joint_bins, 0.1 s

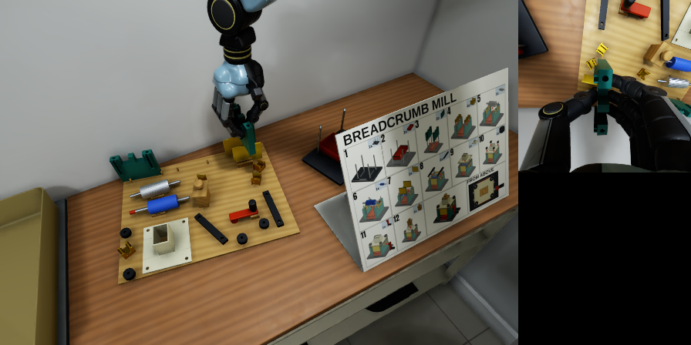R joints 20 54 41 89 -36 50 -56, 805 110 168, 1 9 -100, 4 100 9, 11, tips 0 -22 175, 30 12 177, 0 13 177, -30 13 177. Torso joints 625. Base. Camera 220 311 653, 62 -25 -74, -45 -89 -8

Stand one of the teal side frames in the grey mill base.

134 119 123 138 134 122 144 0 128 128 128 128 128 128 128 128 128 128 128 128 128 128 128 128
